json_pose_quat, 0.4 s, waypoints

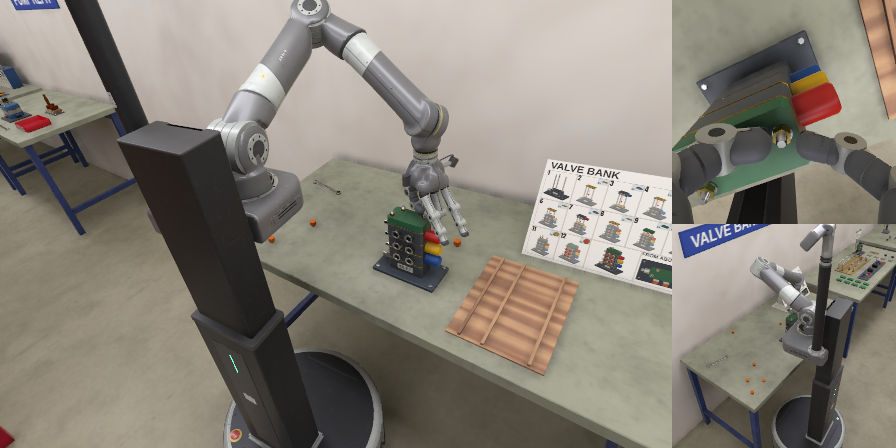R 340 -343 208, 0 0 -100, -54 -84 0, 17, tips 0 -21 158, 30 124 157, 0 19 160, -30 124 157. Base. Camera -505 -676 860, 65 49 -59, 53 -84 -12
{"arm": {"position": [0.340, -0.343, 0.208], "rotation": [0.001, -0.959, 0.282, -0.002], "gripper": 0.017, "thumb": [0.000, -0.021, 0.158], "index": [0.030, 0.124, 0.157], "middle": [0.000, 0.019, 0.160], "ring": [-0.030, 0.124, 0.157]}, "base": [0.000, 0.000, 0.000]}

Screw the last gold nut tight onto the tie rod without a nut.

{"arm": {"position": [0.341, -0.343, 0.209], "rotation": [0.002, -0.995, -0.104, -0.002], "index": [0.030, 0.123, 0.159], "middle": [0.000, 0.020, 0.160], "ring": [-0.030, 0.123, 0.159]}, "base": [0.000, 0.000, 0.001]}
